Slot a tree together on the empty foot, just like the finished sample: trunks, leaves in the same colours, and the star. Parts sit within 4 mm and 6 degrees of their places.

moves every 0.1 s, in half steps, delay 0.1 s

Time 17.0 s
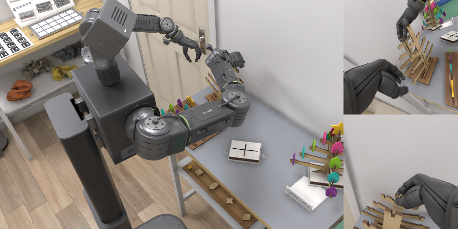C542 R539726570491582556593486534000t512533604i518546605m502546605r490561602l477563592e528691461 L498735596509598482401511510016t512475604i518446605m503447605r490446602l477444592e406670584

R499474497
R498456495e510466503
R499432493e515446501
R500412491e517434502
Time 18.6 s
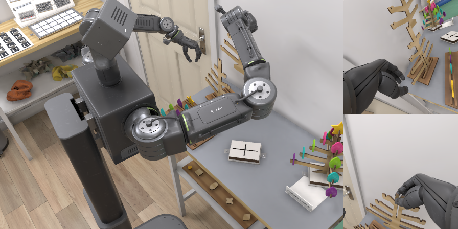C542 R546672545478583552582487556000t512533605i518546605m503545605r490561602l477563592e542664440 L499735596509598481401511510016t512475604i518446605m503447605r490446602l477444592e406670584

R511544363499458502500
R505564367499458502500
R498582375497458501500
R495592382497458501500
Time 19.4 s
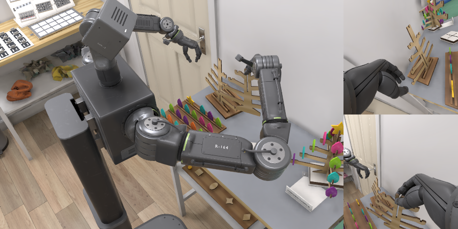C542 R546694507458583537551488585000t512533605i518546605m503545605r490561602l477563592e544681401 L499735596509598481401511510016t512475604i518446605m503447605r490446602l477444592e406670584

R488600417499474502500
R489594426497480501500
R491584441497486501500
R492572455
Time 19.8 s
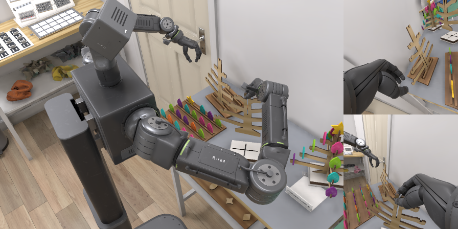C542 R544709494453583530539488592000t512533605i518546605m503545605r490561602l477563592e538688388 L499735596509598482401511510016t512475604i518446605m503447605r490446602l477444592e406670584

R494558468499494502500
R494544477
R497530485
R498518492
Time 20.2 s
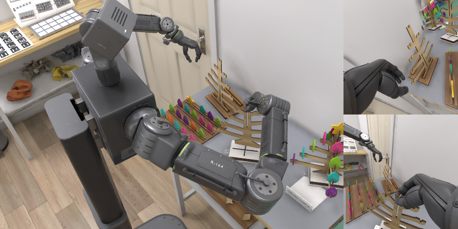C542 R544719489451583529536489593000t511533604i518546605m503545605r490561602l477563592e535691383 L499735596509598482401511510016t512475604i518446605m503447605r490446602l477444592e406670584

R497510496
Rt499500500i500503501m501504501
Ri499505502m502506502
Ri499507502m502506502
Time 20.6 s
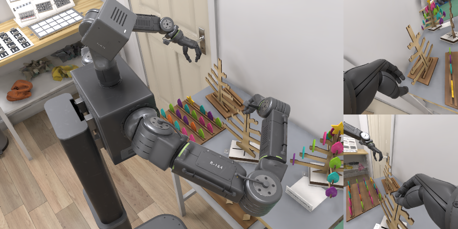C542 R543720488451583529536489593000t511535604i518545605m503547605r490561602l477563592e534692383 L498735596509598482401511510016t512475604i518446605m503447605r490446602l477444592e406670584

Rt499500499i498506501m502503501
Ri500500499m500499499
Rt499498500i501502500m499501499
Rt499494501i501506500m498506499
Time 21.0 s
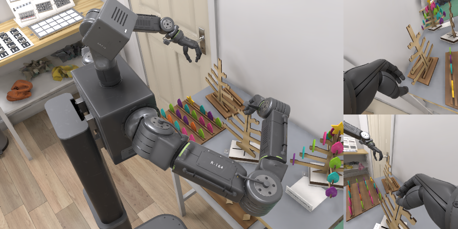C542 R543721488451583528536489593003t510535603i517550606m505551606r490561602l477563592e534692383 L499735596509598482401511510016t512475604i518446605m503447605r490446602l477444592e406670584

Rm499505499
R499498497i500505500m499502500
Ri500501499
Rm500499500
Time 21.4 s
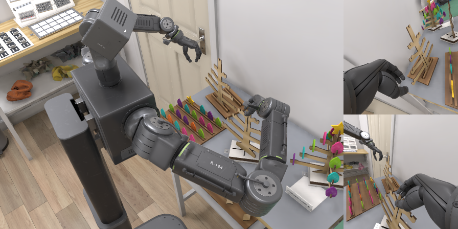C542 R543721488451583528536489593014t509529604i518557606m503555605r490561602l477563592e534692383 L499735596509598482401511510016t512475604i518446605m503447605r490446602l477444592e406670584

hold
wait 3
R498500499500506500500
R496502498500510500500
R494504499500518500500
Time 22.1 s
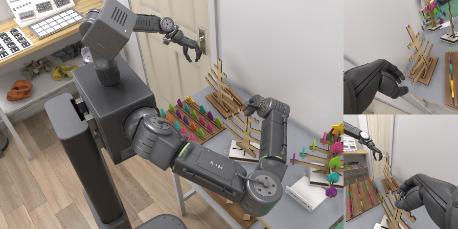C542 R543721488452583529537489592014t509529604i518556605m503554605r490561602l477563592e534692383 L499735596509598482401511510016t512475604i518446605m503447605r490446602l477444592e406670584

R494504499500524500500
R495504497498530499500
R496504498498534499500e496486482
R496504498497536501500
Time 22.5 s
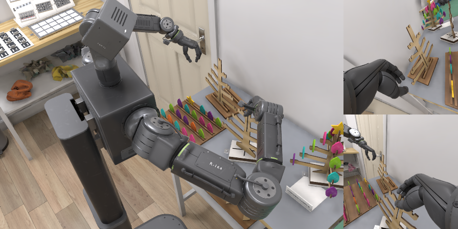C542 R543722488456583534549490587014t509529604i518556605m503554605r490561602l477563592e533691380 L499735596509598482401511510016t512475604i518446605m503447605r490446602l477444592e406670584

R496504498499538502500
R497502496500536500500
R498502495500536500500
R499502493500536500500
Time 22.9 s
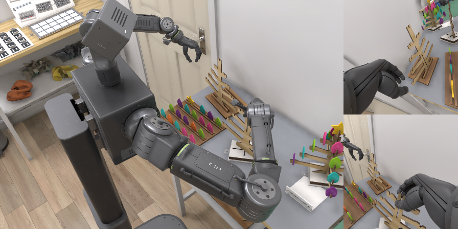C542 R543722489463583542565491575014t509529604i518556605m503554605r490561602l477563592e533690378 L499735596509598482401511510016t512475604i518446605m503447605r490446602l477444592e406670584

R499502493500534500500
R501502494500532500500
R501502494500530500500
R500502496500524500500
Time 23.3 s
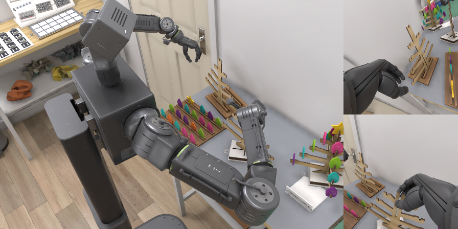C542 R543723488471583547578491562014t509529604i518556605m503554605r490561602l477563592e531692377 L499735596509598482401511510016t512475604i518446605m503447605r490446602l477444592e406670584

R500500496500520500500
hold
hold
R499500497
